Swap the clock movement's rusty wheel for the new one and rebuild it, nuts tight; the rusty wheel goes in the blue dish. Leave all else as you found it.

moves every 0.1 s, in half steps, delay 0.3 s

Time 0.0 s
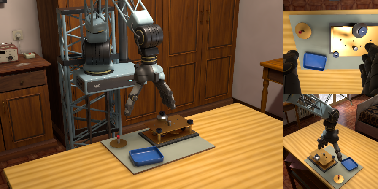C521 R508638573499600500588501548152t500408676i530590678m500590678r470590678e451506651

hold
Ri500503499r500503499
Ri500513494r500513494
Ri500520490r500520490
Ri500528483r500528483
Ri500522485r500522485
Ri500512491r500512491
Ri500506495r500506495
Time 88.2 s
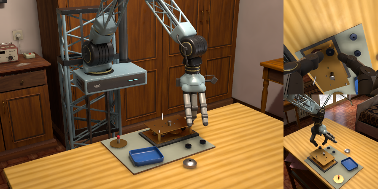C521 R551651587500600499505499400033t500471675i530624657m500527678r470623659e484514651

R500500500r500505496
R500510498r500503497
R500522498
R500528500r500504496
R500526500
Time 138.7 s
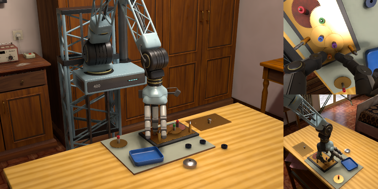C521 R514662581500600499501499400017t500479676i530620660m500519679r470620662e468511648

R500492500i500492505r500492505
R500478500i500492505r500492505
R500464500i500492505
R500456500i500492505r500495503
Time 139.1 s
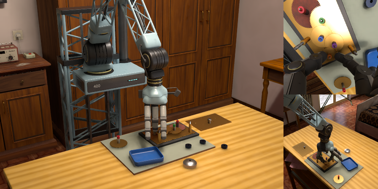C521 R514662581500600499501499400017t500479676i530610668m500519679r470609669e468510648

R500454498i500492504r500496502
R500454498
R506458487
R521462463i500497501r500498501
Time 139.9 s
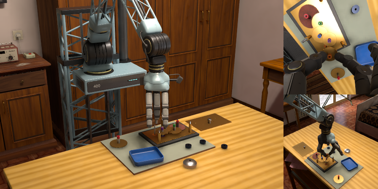C521 R517646574500600499501499400017t500479676i530595676m500519679r470599675e466508652

R547540415
R538566433
R524578457
R512572478
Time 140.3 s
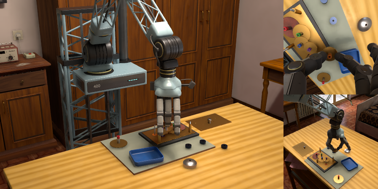C521 R528648556500600500501500400017t500479676i530595676m500519679r470599675e474519638

R503554492
R500536500
R500522502
hold
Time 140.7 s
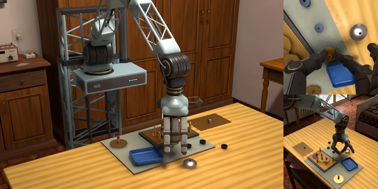C521 R531661550499600500501500400017t500479676i530595676m500519679r470599675e478526630

hold
R500500500500498500500r500499500
R500500500500496500500t500504498i500507497m500492497r500506497
Rt500497499i500520489m500501498r500516491
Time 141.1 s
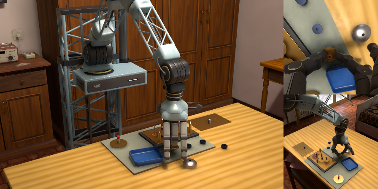C521 R531665550500600499501499400017t500479676i530595676m500519679r470599675e479528628

R500500502500496500500t500492500i500522486m500507500r500519488
Rt500492500i500522484m500509500
R500500500500496500500m500507501
Rt500497500r500505496
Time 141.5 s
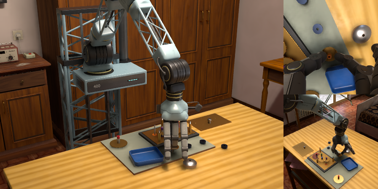C521 R531665550500600499503499400020t500477676i530611667m500520677r470612667e479528628

R498496500500498500500
R498482500r500505496
R497464504r500505496
R495446517500494500500r500505496
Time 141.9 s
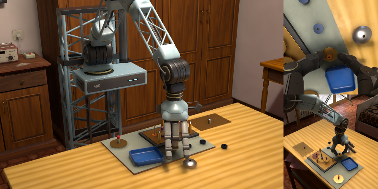C521 R531665550500600499505499400033t500471676i530624657m500527678r470615665e479528628

R487440538498486500500r500505496
R478452567498476500500r500505495
R470472590498466500500e456444557
R468492600500462500500r500504496
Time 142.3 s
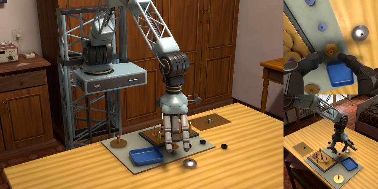C521 R530656554500600498510498400033t500471676i530624657m500527678r470621661e476522634

R467502596498462500500r500503497
R474516579500470500500r500503497
R482522556500480500500
R490518525r500503497
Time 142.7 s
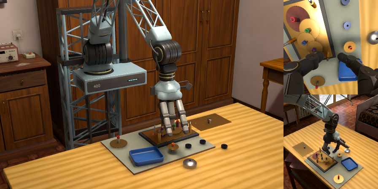C521 R524652570501600497530497405033t500471676i530624657m500527678r470620661e469514642

R497508508r500503497
Rr500503497
Rr500503497
Rr500504497
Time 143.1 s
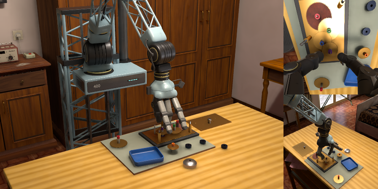C521 R521656579502600496542496409033t500471676i530624657m500527678r470618663e466510648

R500506502500502500500t500504500m500496500r500508493
R500518500500508500500t500505500m500495500
R500528500500510500500t500505500m500495500
R500530500t500503499i500499501m500496499
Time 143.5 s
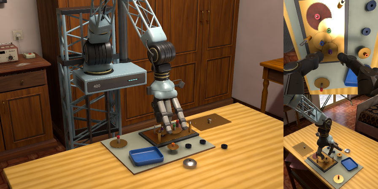C521 R521656579501600497541496409032t500471676i530624657m500526678r470619662e466510648

R498522502t500501500i500501500m500499500
Rt500501500m500499500r500505496
hold
Rr500503497
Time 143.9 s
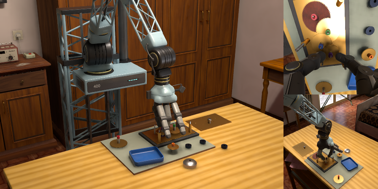C521 R521662579501600497537496407022t500476675i530624657m500521678r470621660e468512645

hold
Rt500501500m500498500
R500500500500498500500t500505500m500495500
hold
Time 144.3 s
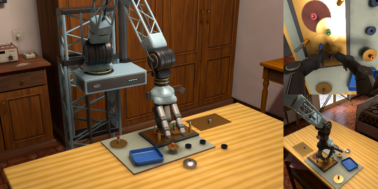C521 R521662579501600497537496407022t500476676i530625656m500521678r470624657e468512645

R500500500500496500500t500505500m500495500
Rt500505500m500495500
R500500500500496500500t500505500m500495500
Rt500505500m500499500
R500500500500496500500t500501499i500499501m500496498r500499501
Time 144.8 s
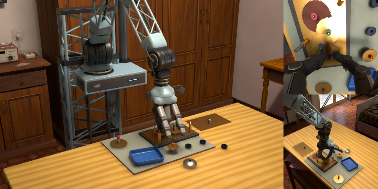C521 R521662579501600497539496408013t500481676i530625657m500516678r470625657e468512645

Rt500504498i500496504m500490496r500495504
Rt500507496i500493506m500484493r500493506
Rt500508497i500492507r500492506
Rt500509496i500490508r500492506
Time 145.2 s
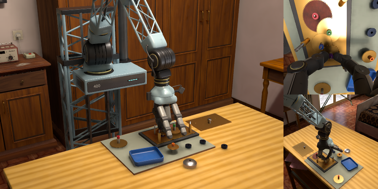C521 R521662579501600497541496409008t500484676i530625657m500515679r470625657e468512645

Ri500492506r500492506
Rr500492505
R498490500t500508497i500496503r500492505
R498476500i500497502r500492505
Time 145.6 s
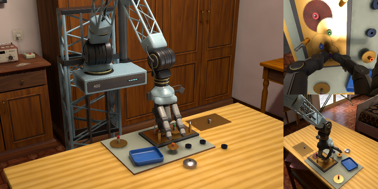C521 R521662579501600497541496409006t500484675i530616665m500513678r470616664e468512645

R500462500r500492505
R500456500r500492505
R500454500r500492504
R500454500
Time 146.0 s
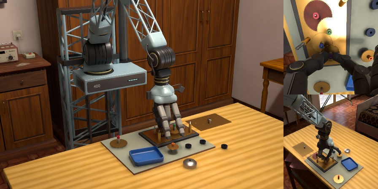C521 R521660579501600497541496409006t500484675i530609669m500513678r470606670e467511646

R516456501
R544460502i500499500r500497501
R575472503
R597486505i500498501
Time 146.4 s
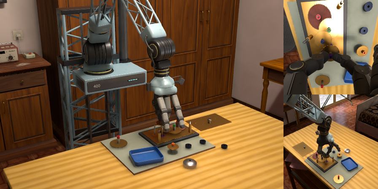C521 R521650579502600496541496409006t500484675i530608670m500513678r470597675e465508652

R609494505i500495503
R613498505500498500500
R613500505
R610502507
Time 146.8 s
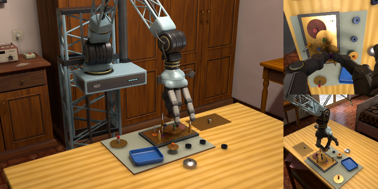C521 R534645580501600497541496409006t500484675i530606671m500513678r470594676e469509651

R608510507e557540473
R606526506
R589552503
R566576503
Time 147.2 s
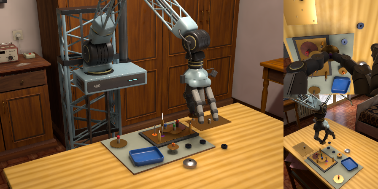C521 R556645581501600497542497409006t500484675i530602674m500513678r470594676e481515647

R538584503
R516576501
R504556501
R498536502
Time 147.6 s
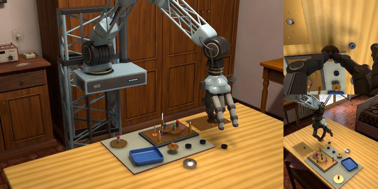C521 R575654582501600497542497409006t500484675i530602674m500513678r470594676e494525641

R498520500
R498508500
hold
hold
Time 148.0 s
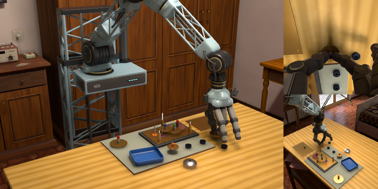C521 R577666582501600497542497409006t500484675i530602674m500513678r470594676e498531638

Rt500504499m500493498
R500502500502498500500t500501500m500499500
R500502500502496500500t500499500m500501500
hold
R498502500500496500500t500499500m500500499
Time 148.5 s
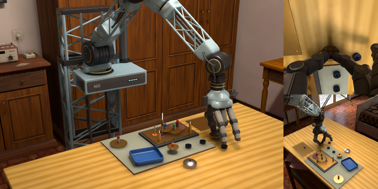C521 R577667582501600496542496409006t500484675i530602674m500513677r470594676e499531638

R498496500t500498500m500501500
R500480500t500494500i500501499m500505500r500502499
R498460500t500493500i500512492m500507500r500515492
R486436502500498500500t500495500i500517488m500505500r500520489
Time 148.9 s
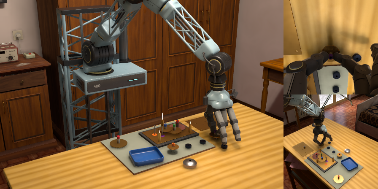C521 R577667582501600497544497410009t500483675i530602674m500515678r470594676e498531637

R467426502500492500500t500498500i500515489r500517490
R436434505498484500500i500512491r500514490
R409454509498478500500i500508494r500512491
R390476511498474500500i500505496
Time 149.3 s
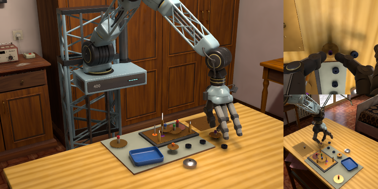C521 R576660582501600497545497411020t500477676i530611668m500521678r470606670e496528639

R386490511498474500500i500502498r500505496
R386498513500474500500
R386500513500474500500i500503497r500501499
R386504511500472500500i500505496
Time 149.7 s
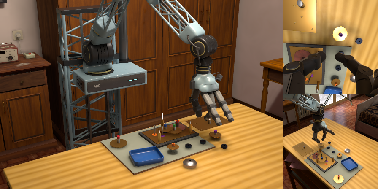C521 R557650584503600495559495419021t500476676i530623658m500521678r470624658e478515646

R393512510500474498500
R415526508500480500500i500503497
R444534507500488500500
R475526504
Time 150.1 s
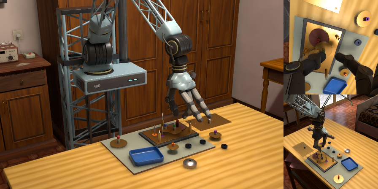C521 R537651586504600495571494430021t500476676i530622659m500521678r470624657e468509650

hold
hold
R502500500
hold
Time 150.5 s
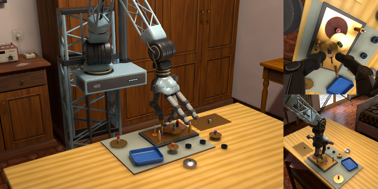C521 R524656587506600496578493438021t500476676i530625657m500521678r470625657e461508650

R500508500500502500500
R500520500500508500500
R500532500500510500500
R500534500
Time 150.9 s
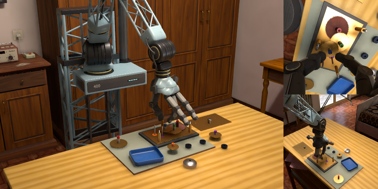C521 R524656587505600496578493438021t500476676i530625656m500521678r470625657e462508650

R498526500
R500514500
hold
hold
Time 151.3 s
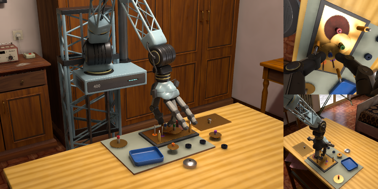C521 R524661587505600496575493434021t500476676i530625656m500521678r470625657e464510647

hold
Rt500501500m500499500
R500500500500498500500t500504500m500496500
R500500500500496500500
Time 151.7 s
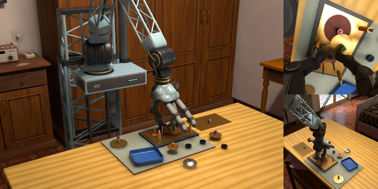C521 R524663587505600495575493434021t500476676i530625656m500521678r470625657e465511646

R498500500500496500500t500504500m500496500
R498500500500496500500t500504500m500496500
R500498500500496500500t500504500m500496500
R500500500t500504500m500496500
R500500500500498500500t500504500m500495500
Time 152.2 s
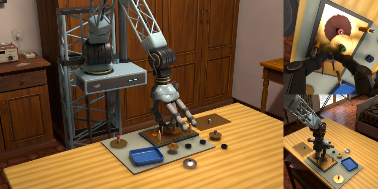C521 R524663587505600496576493436013t500480676i530625656m500517678r470625657e464511646

R498500500500498500500t500502499i500499501m500497498r500499500
Rt500505498i500494505m500491496r500496504
Rt500509496i500493506m500485493r500493506
Ri500493506r500492506
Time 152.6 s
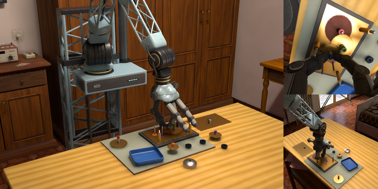C521 R524663587505600496578493437008t500483676i530625656m500514678r470625657e464511646

Rt500510496i500492506m500485494r500490508
R500492500i500492506r500493505
R500476500i500492506
R500462500i500492505r500499501
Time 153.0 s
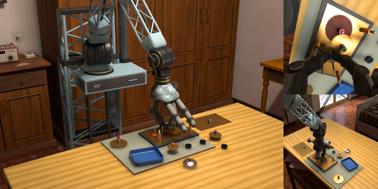C521 R524663587505600496578493438006t500484675i530619662m500513677r470617664e464511646

R500454500i500492505r500501499
R500454500i500492505
R502454498i500492504
R512458488r500497502e488494508
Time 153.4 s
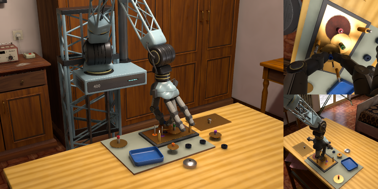C521 R524659587505600496578493438005t500484675i530609669m500513677r470606671e463509648

R532462467i500496502r500495503
R552472444i500495502
R570484427
R577496418
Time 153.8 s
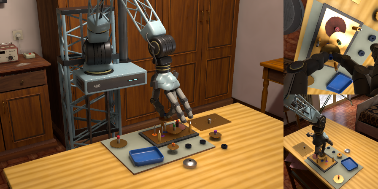C521 R525650587505600495578493438005t500484675i530599674m500513677r470607670e460507652

R580500414r500498501
R581500417
R581500417
R577508416
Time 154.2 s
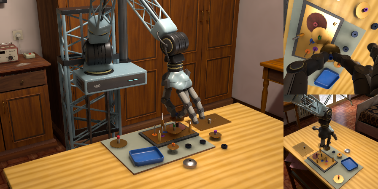C521 R539646571505600496578494438005t500484675i530595676m500513677r470603673e468516640

R577522418r500498501
R567546428
R554574446
R532586467
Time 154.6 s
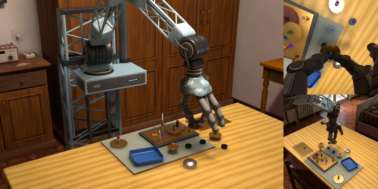C521 R556647555505600497578494438005t500484675i530595676m500513677r470601674e479529627

R515580484
R503560494
R498540500
R498522502
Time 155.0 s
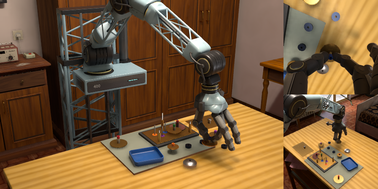C521 R566661545504600496578494438005t500484675i530595676m500513677r470600674e487543618

R500510502
hold
hold
hold
